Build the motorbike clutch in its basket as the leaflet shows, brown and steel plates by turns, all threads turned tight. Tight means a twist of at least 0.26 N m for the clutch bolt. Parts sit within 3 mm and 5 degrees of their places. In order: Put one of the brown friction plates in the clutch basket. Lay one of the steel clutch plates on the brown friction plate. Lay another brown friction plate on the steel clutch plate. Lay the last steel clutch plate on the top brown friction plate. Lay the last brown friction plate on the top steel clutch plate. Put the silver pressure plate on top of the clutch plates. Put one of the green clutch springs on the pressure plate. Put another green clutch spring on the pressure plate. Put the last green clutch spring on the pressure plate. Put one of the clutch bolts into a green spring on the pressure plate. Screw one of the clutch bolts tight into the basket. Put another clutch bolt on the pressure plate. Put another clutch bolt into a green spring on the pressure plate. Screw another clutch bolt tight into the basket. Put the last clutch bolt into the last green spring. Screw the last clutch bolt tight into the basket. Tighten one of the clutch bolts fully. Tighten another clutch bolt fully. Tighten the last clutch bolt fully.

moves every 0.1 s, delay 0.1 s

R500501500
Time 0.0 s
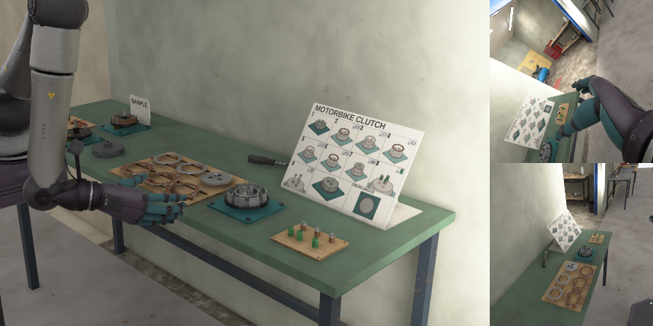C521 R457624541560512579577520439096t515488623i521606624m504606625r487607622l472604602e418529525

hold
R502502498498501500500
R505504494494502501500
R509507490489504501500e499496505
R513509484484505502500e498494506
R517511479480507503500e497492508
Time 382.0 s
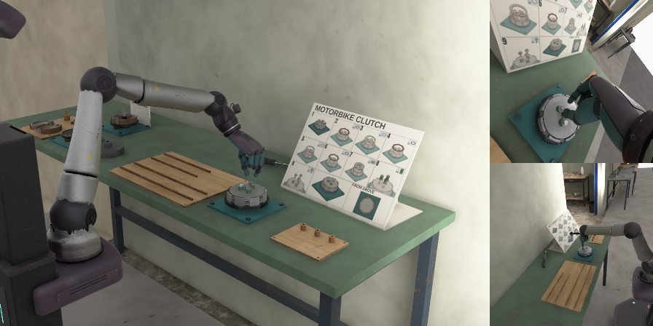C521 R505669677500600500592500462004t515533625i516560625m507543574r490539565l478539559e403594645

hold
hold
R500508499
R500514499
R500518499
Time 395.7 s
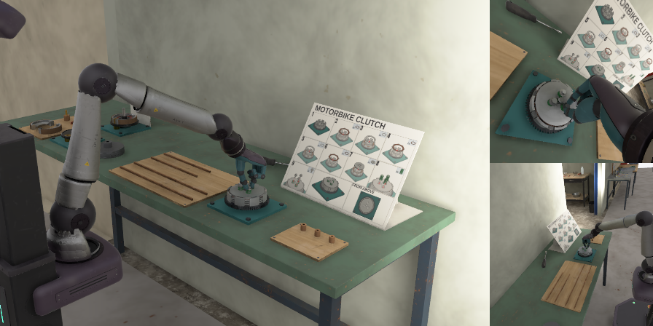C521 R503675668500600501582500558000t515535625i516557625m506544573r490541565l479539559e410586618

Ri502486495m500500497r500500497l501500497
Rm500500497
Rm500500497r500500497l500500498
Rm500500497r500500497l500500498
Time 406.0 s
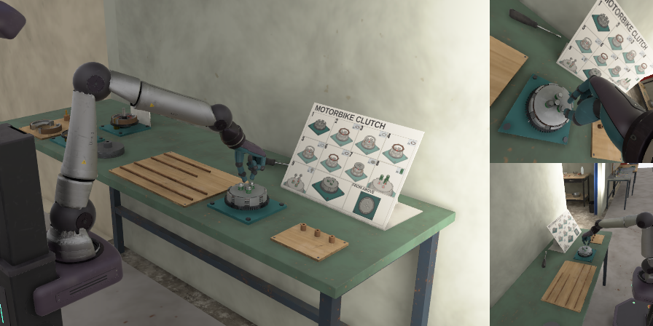C521 R503669669500600500579500561004t515533624i516560625m506544574r490540566l479539559e406586621

R492500509501453500500
R491500510501451500500
R491500509501451500500
R491500510501450500500e535513507
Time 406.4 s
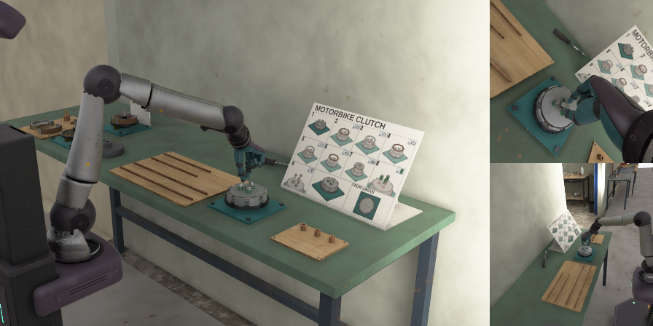C521 R500669671500600499542501591004t515533624i516560625m506544574r490540566l479539559e413588619

R492501509501453500500
R494501506500466500500
hold
R498501500500493501500
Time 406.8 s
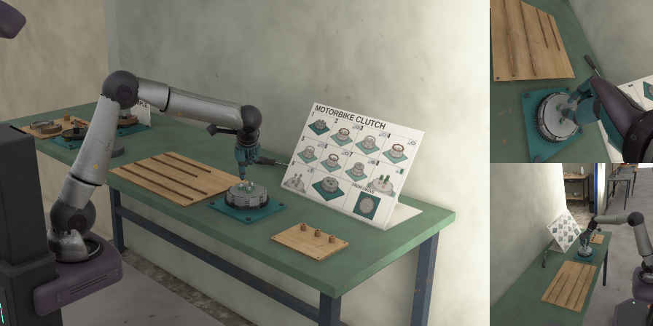C521 R498669675500600500491500600004t515533624i516560625m506544574r490540566l479539559e424592621

hold
hold
hold
R499507500
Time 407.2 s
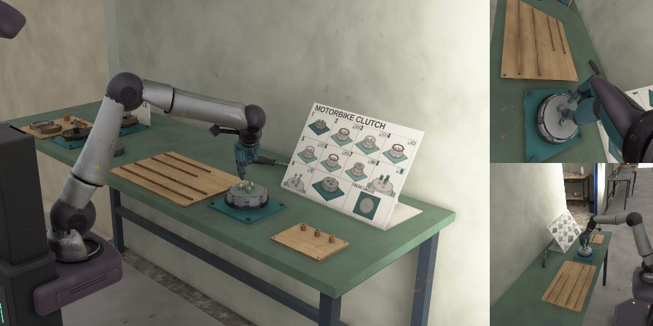C521 R497669675500600500485500599004t515533624i516560625m506544574r490540566l479539559e425592622

R498514500
R498518500
R499517499
R500514499
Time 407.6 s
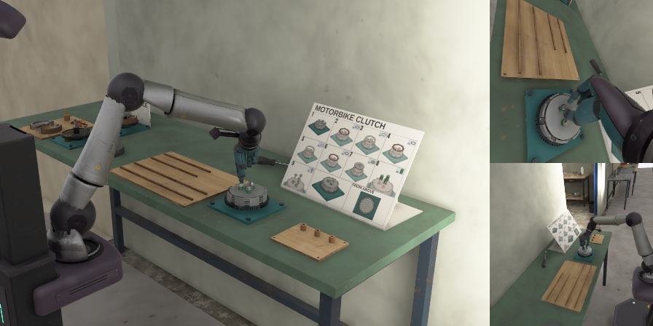C521 R497672675499600500485500599004t515533624i516560625m506544574r490540566l479539559e426593622

R500512499t500505500i500497500
hold
Rt500505500i500496500
Rt500504498i500497499m500500499r500500499
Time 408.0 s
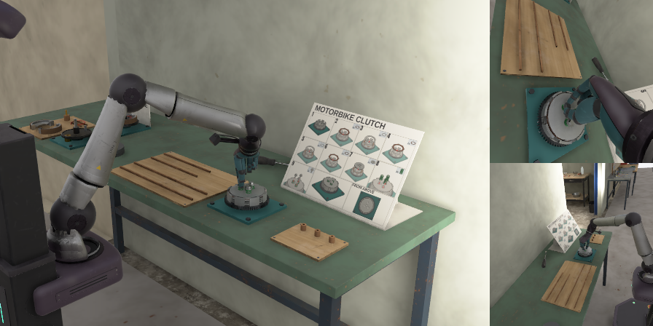C521 R497675675499600500485500599002t515535625i516559625m506544574r490540566l479539559e427593622

Rt501507497i501494498m500500497r500500498l500500498
Rt501510497i501491497r500500497
Rt501511497i501491497m500500497r500500497l500500497
Rt501512497i501490497m500500497r500500497
Rt501512496i501491497m500500497r500500497l501501498
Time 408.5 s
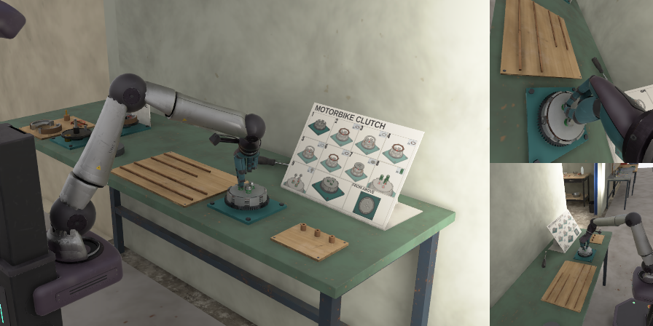C521 R497675675500600500485500599000t515537624i516556624m506544571r490540563l479539557e427593622

Rt502513496i502490497m500500497r500500497l501501498
R499504500t502514495i502489496m500500497r500500497l501501498
R499505500
R499508500i502488495m500500497r500501497l500500498
R499512500
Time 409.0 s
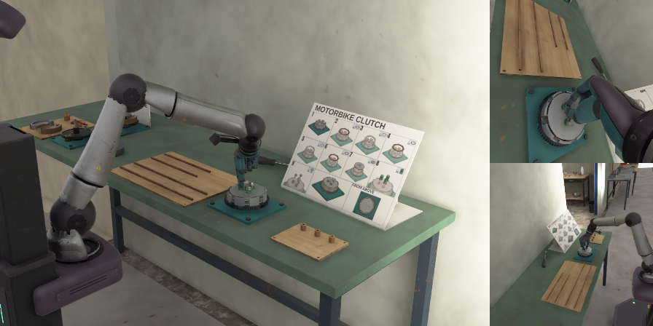C521 R497675675500600500485500599000t515537624i516556625m506544567r490540559l479540554e427593622

R499516500m500500497l500500498
R499518499499505500500
R500518499499515500500i502489496m500501498r499501499l500501499
R501518498499524501500
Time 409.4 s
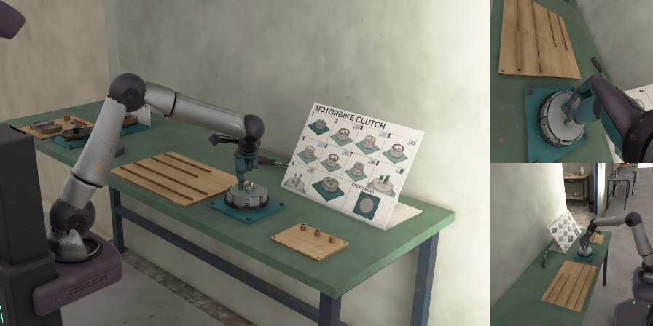C521 R497676675501600501488499599000t515536624i517555624m506544564r490541557l479540552e427593622

R502518498499530501500
R503518497500533501500r500502499l500501499
R503518497499534501500
R504518496499534501500
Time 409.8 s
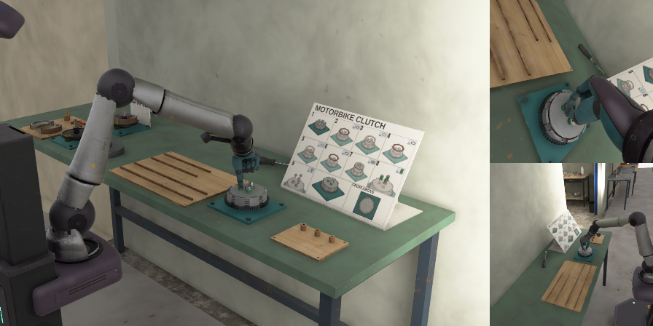C521 R497676675501600501519499598000t514536624i517555624m506545563r490542556l478542551e420590621

R504517495499533501500
R504517495500528500500
R503517495499518500500
R501513496
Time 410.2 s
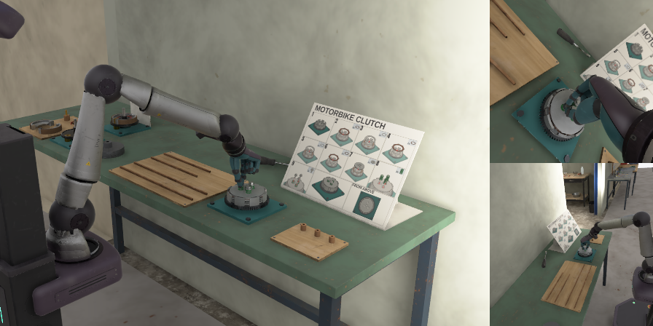C521 R498676675500600501551499586000t513536624i518554624m506545563r490543556l478542551e413588621

R499506498
R497502499t502508498i500495498
R498501499t500499500i500499500
R498497499t500498500i500500499
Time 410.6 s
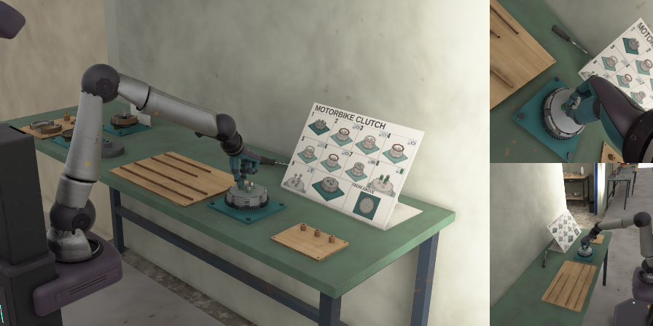C521 R497675675500600500555500584000t512537624i517556624m506545563r490543556l478542551e411587621

R499492499
R499488499500493500500i500499499
R500487499500480500500
R500489500500468500500t501499500i499500501m500499503r500498502l500499502
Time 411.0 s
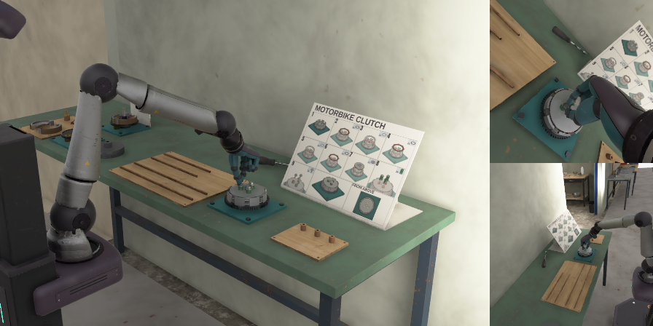C521 R497673674500600500552500585000t512535624i518556623m506545563r490543556l478542551e410587620

R501492500500460500500t502498500i499502501m500498504r500497504l500499503
R500494500500457500500t502498501i499503502m500499508r500498506l501498506e532512506
R500495500501457501500i499503501l500499504e534515508
R500496500501464501500r500500503
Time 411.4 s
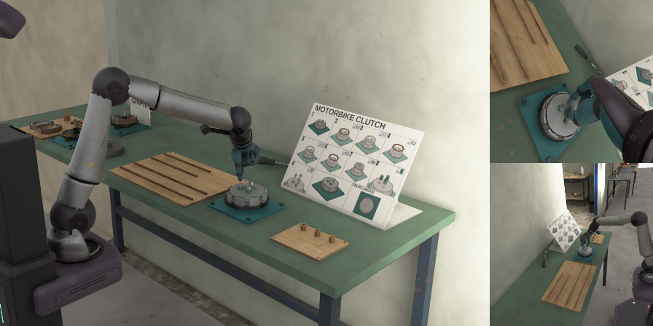C521 R497670675500600499512501599003t514533624i516559625m506543569r490540561l478540555e417589620

R500498499501477501500i499501500m500500502r500500502l500500502
Rm500500502r500500502
Rm500500502r500500502
Ri500501500m500500502r500500502l501500501
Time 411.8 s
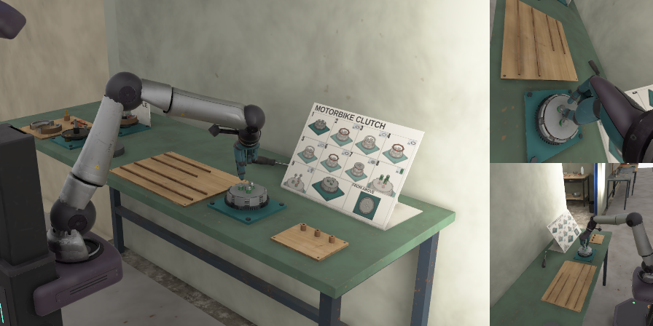C521 R497669675500600500486500599004t514533625i516560625m506543572r490540564l478540558e425592622

Rr500500502l501500501
hold
Rl500499501
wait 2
R500508500
R500514500
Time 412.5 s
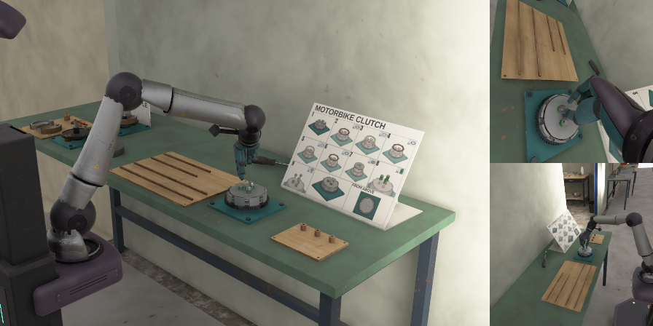C521 R497669675499600500485500599004t514533625i516561625m506543574r490540566l478539559e425592622

R500518500
R500517500
R500514499
R499512499t500506500i500495500
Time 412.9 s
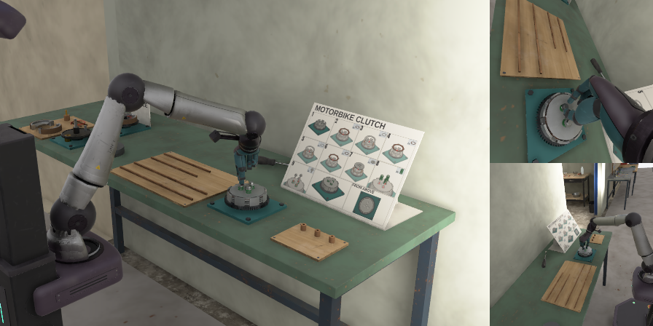C521 R497674675499600500486500599004t514533625i516561625m506543574r490540566l478539559e426593623

hold
Rt500504500i500497500
R500504500t501506498i501495498
Rt502509497i502492497m500500497r500500497l501501498
Rt502510496i502491496
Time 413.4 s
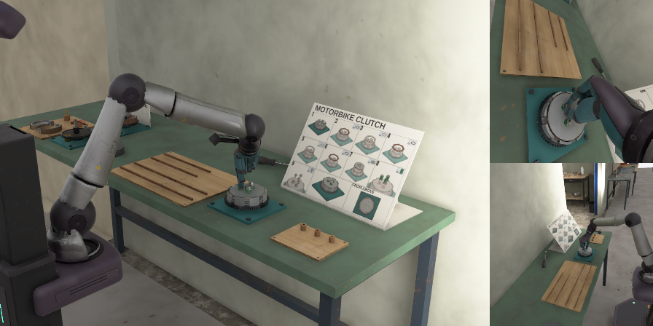C521 R497675675500600500486500599001t514535625i516558626m506543574r490540566l478539559e427593623

Rt502514496i502488496m500500497r500500497l501500497
Rt501515495i501488496m500500497r500500497l500500498
Ri501488496m500500497r500500497l500500498
Rt501516495i502487496m500500497r500500497l500500498
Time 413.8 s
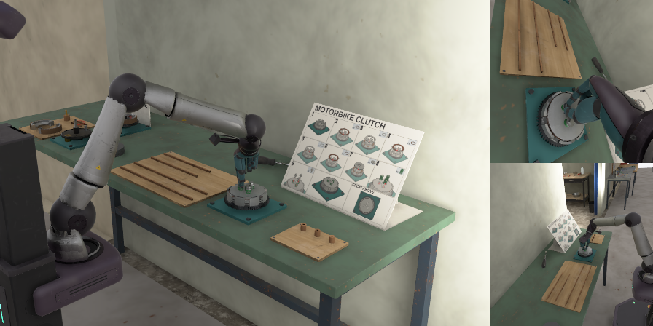C521 R497675675500600500486500599000t515536625i516556625m507544570r490540562l479539556e427594623

hold
R499505499i502487495m500500497r500501497l501501498
R499508499
R499512499m500500497r500501498l500501498
R499516499
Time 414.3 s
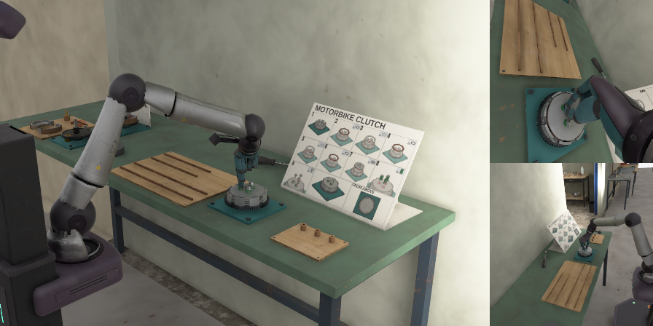C521 R497675675500600501486499599000t515536625i516555625m507544566r490541558l479541553e427594623

R500518499499505500500t502517494m500501498r499501498l500501498
R501518499499515500500
R501518498499524501500
R502518498499530501500
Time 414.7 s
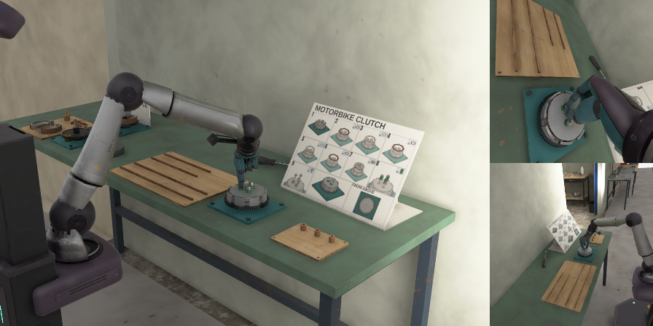C521 R497676675501600501494499600000t514535625i516554624m507545564r490542556l479542551e426593623

R503518497499532501500
R504518496499533501500
R504518495499534501500
R504518494498534501500
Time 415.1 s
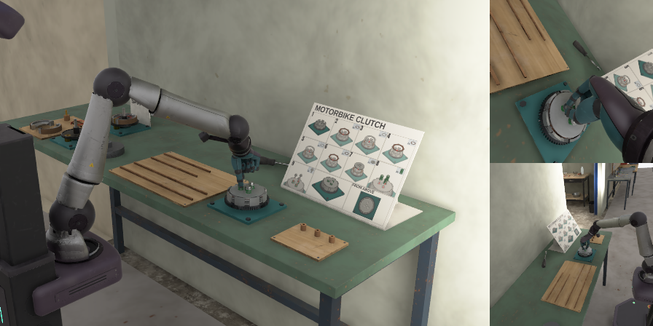C521 R497676675500600502528498596000t512535625i517553624m507545564r490542556l479542551e418590622

R503518494498528501500
R503518494498518500500
R501514495
R498507497498504501500
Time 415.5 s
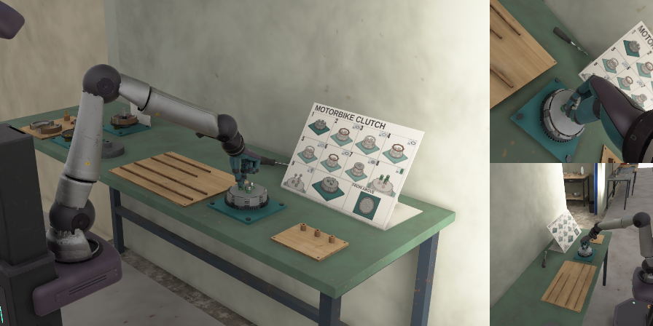C521 R498676675501600502553498585000t511535624i517553623m507545564r490542556l479542551e412588622

R497502498t503509498i501495499r500501500
R497501498499501501500t499500500i500499500r500500499
R498498498t499497500i500501499r500499500
R498494498t500497500r500499500
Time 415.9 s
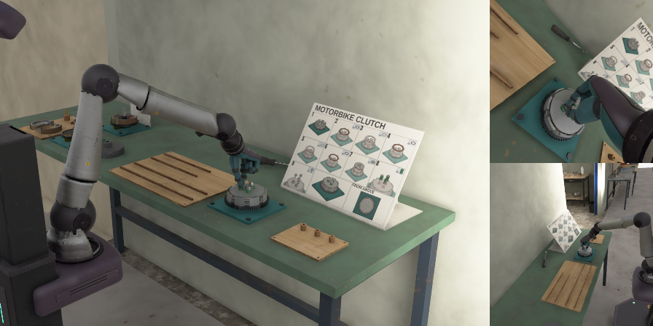C521 R497675675500600500555500583000t510535624i516556625m507545564r490542556l479542551e410587621

R499489498500493500500i500499499
R499487499500480500500r500501500
R500488500500467500500t501499500i500500501m500500502r500500502l500499501
R501491500500460500500t503500500i500503501m500499505r500499503l501497503
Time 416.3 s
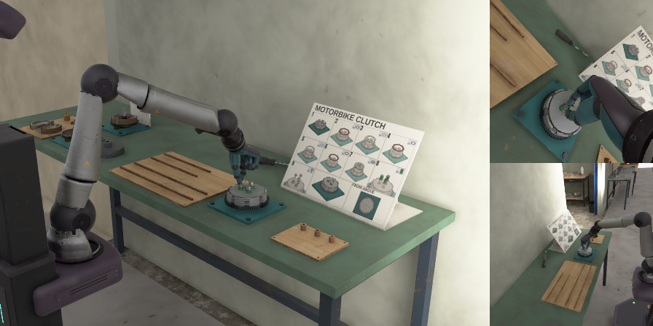C521 R497672675500600500545500589002t511533624i516555624m507545564r490542556l479542551e410587620

R500494500500457500500t503500500i499504501m500499504r500499507l500498505
R500495500500457500500t503500500m500498505l500499503e535514508
R500497499501464501500t502500500i499502501m500498504r500500504l500500502e530513508
R500498499501477501500m500499504r500500502l500501503
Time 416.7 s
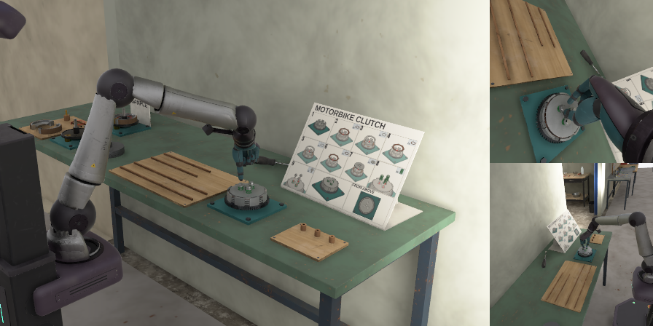C521 R497669675500600500500500600004t514533624i516559625m507543569r490540563l478539555e420590621

Ri500501500r500500502
Rm500501502r500500502
R500501500500499500500r500500502l500500501
Rm499501502
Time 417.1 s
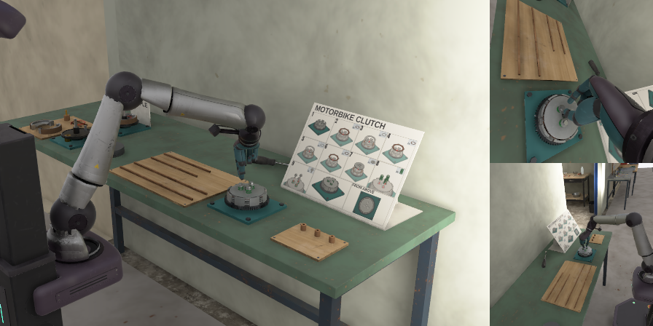C521 R497669675500600500485500599004t515533624i516560625m507543573r490540565l478540558e425592623

hold
R499501499l501499501
hold
hold
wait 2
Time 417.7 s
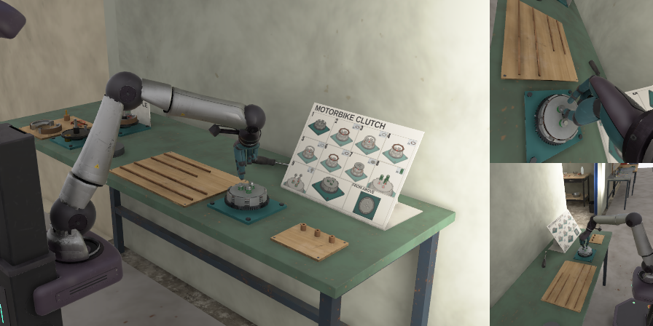C521 R497669675500600500485500599005t515533624i516561625m506543574r490540566l479539559e425592623

R500496499t500488500i499512500
R500491499501501500500t500494500i499506500
R499482496504504499500t500484500i499516500
R498477493507507498500t501484500i500517500
R497474488512511497500i500515500
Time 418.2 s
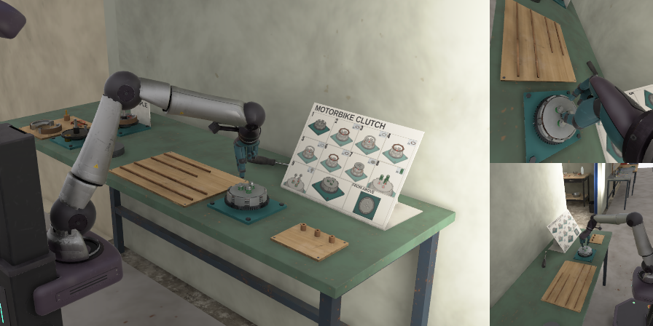C521 R497665674500600502487498599022t515521625i515573626m506544574r490540566l479539559e424592622

R496475484516515497500t500492500
R496477481520518496500
R496478480521519496500
R496479479522520496500
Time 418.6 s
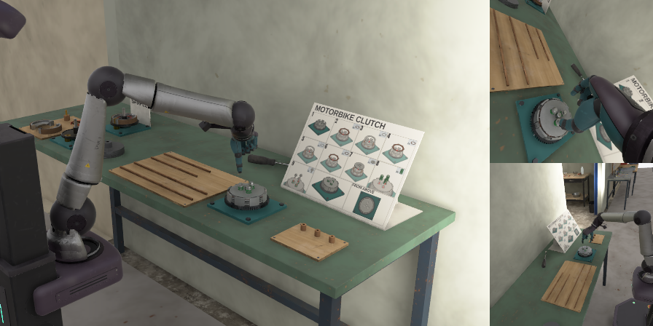C521 R496657670505598520503480598039t515509625i515584625m506544574r490540566l479539559e416588616

R495479480522520496500
R495480480522520496500
R495480480521519496500
R495481480520519496500
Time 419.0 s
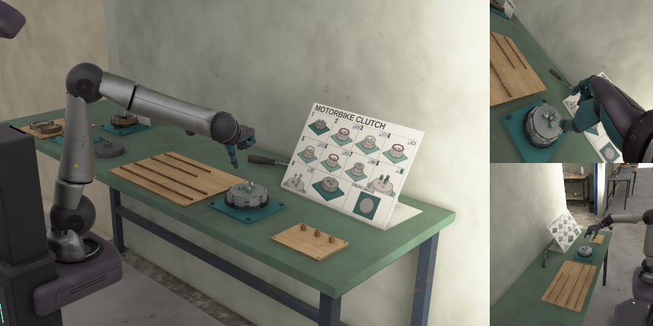C521 R495650665516590541523457587040t515509625i515584625m506544574r490540566l479539559e404584609

R495482482519518496500
R496486486516515497500
R497490490512511497500
R499495494
